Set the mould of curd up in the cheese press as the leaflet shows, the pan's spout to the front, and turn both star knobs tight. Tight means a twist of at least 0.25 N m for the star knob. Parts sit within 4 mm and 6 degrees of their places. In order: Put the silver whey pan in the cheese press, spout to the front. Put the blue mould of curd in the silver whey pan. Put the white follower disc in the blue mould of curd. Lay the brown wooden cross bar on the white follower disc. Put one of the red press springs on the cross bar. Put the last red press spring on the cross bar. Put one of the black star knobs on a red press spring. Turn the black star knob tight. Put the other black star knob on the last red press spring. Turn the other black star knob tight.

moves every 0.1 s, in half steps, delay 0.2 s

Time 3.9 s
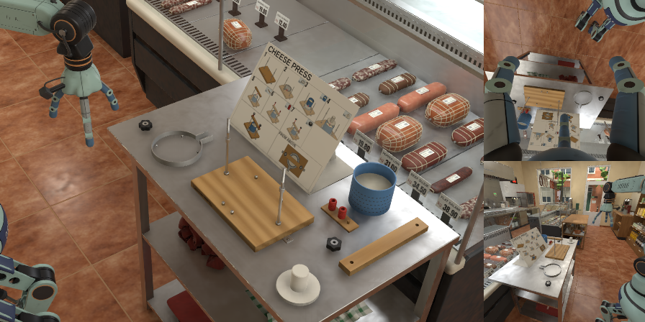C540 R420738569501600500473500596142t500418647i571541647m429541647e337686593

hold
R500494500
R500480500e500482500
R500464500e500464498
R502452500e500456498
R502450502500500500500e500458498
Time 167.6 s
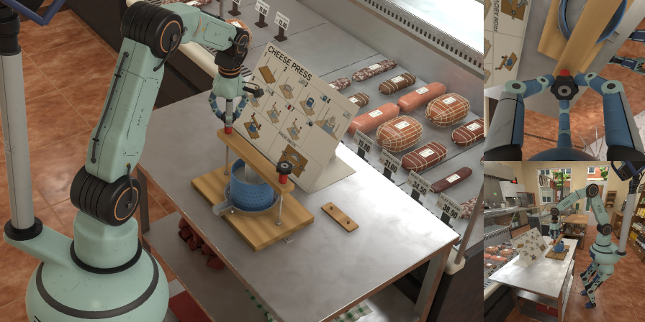C540 R502783638501600503416503447036t500474646i523513645m478513646e460680572

hold
R499502502
hold
R500504500
hold
R499504502
R497502503
R496500505
R499502502
Rm525485485
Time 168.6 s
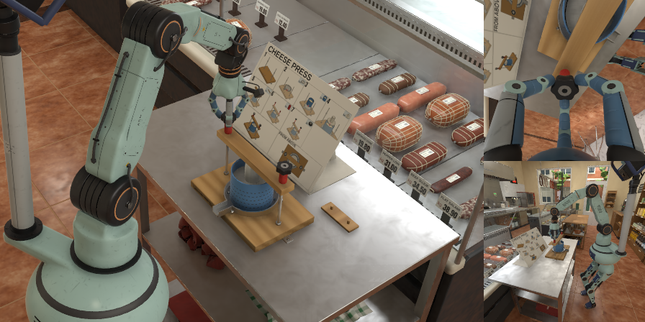C540 R502783638501600503416502447036t500474646i524513646m479513646e460680572

R500504500
hold
R499506502
R499504504
R500502506
R500502503
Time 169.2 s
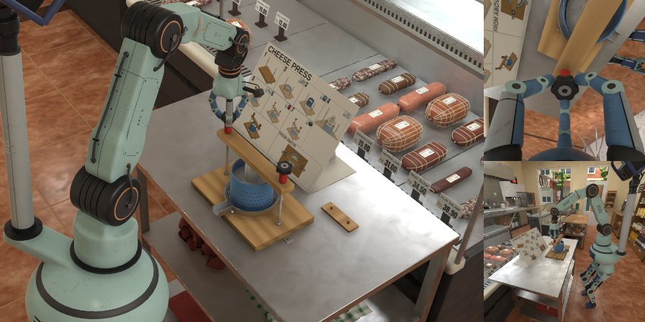C540 R502783638501600503416503446036t500474646i524513646m479513646e460680572

R500502500
hold
hold
R500504500
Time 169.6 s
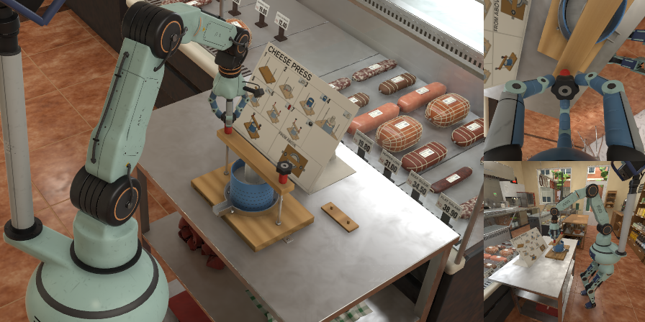C540 R502783639501600503416502446036t500474646i524513646m479513646e460680572

R500502503
R500500506
R502500507
R503498508
R505496507
Rm524483486
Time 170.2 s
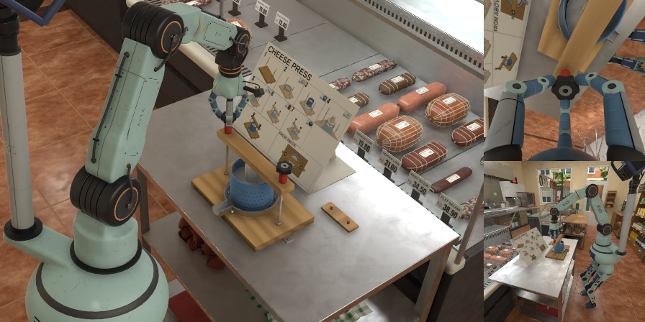C540 R502783639501600503416502446036t500475646i524514646m479514646e460680573

hold
Rt500519491m524482485
hold
Rt500517492i476486488m523483486
R499500504498500499500t500516493i477487489m521484488
R497500503497512500500t500515494i478487490m520484489
R499500504497552500500i479488490m519485489
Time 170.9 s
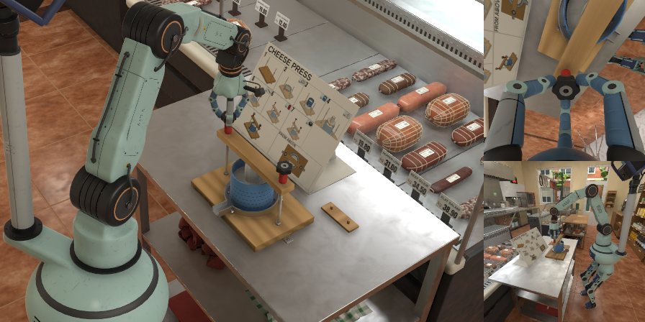C540 R503782639500600503416502446036t500476646i524515646m479515646e461680573

R500500503500590500500t500515494i480489491m519486490
R500500503501606498500t500515494
R499500504501608498500m518487490
R499500504500608500500t500515494m517487491
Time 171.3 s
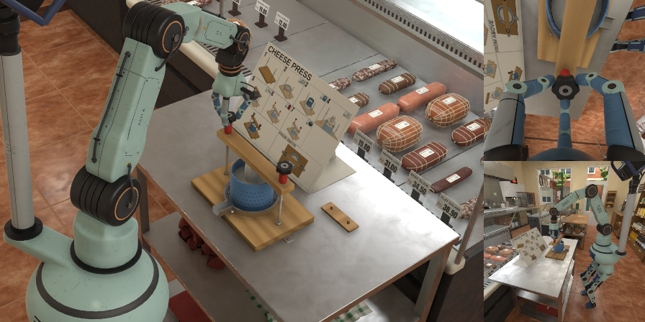C540 R502783639501600501402501480036t500475646i525514646m479514646e461680573

R499498504502608501500
R499500504503608500500
R499500504501608498500i479492491m516488491
R499500504500608500500
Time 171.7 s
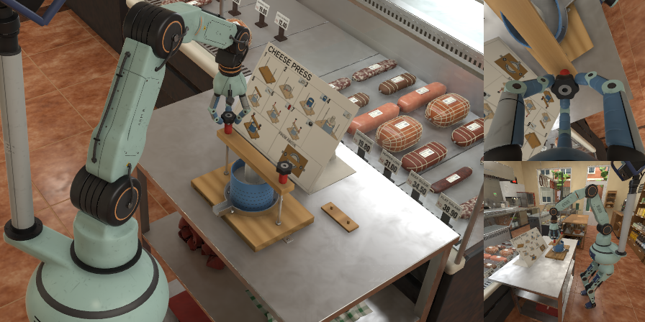C540 R502783639501600500417501556037t500474647i525513646m479513646e461681574

R499500504502608501500
R499500504503608500500i481493492
R498500506501608498500
R498498506501608498500m518490491
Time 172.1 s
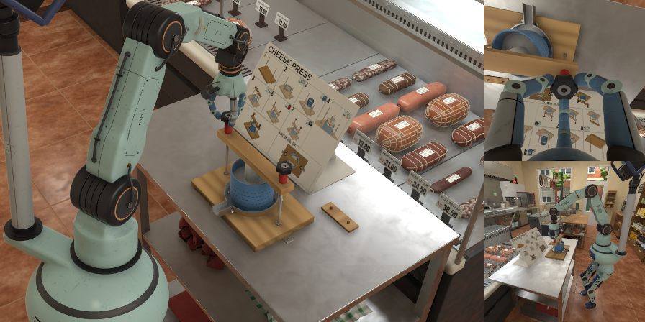C540 R502783639501600500483500599037t500473647i524513646m478512646e461681574

R500498506503608500500i483492493
R500500506503606500500i484491493m520491491
R500500506503608500500
R499500507501608498500
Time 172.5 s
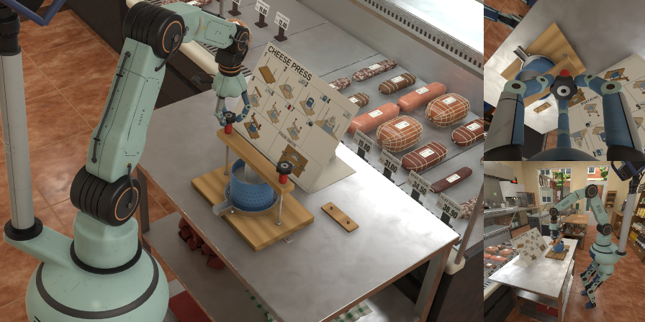C540 R502783638501600499559500581037t500473647i522514646m476511646e461681574

R499500507501608498500
R500500506503608500500
R500500506503608500500t500516493i486489493m521491490
R500500506501608498500
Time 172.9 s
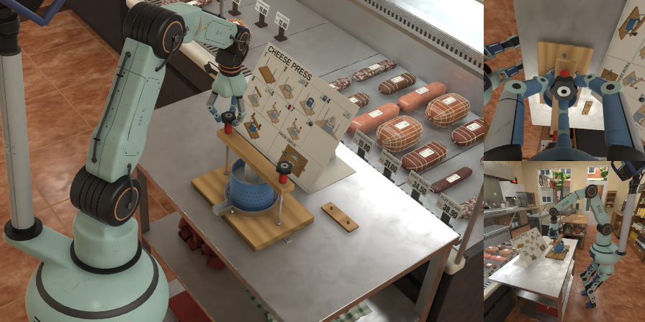C540 R502783638500600499599500513037t500474647i521514646m476512647e461681574

R500500506501608498500
R500498506501608498500
R500498506501608498500
R502500507501608498500t500514494i484487492m520488490
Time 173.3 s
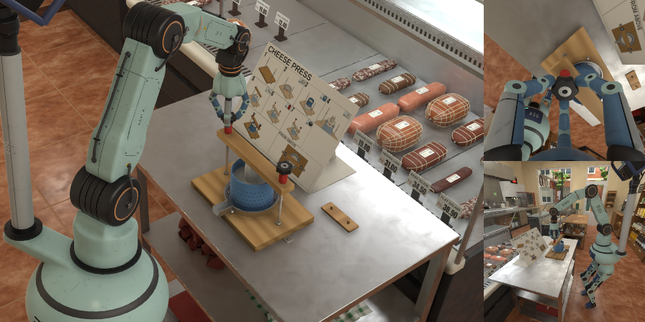C540 R502783638500600500584500446037t500475646i522515646m476513647e461681574

R502500504503608500500t500509496i489491495m513492494
R502498504503608500500t500502499i497498499m503498499
R502498504500580500500t500498500i500501500m498500500
R502500504500500500500t500496500i502502500m496501500
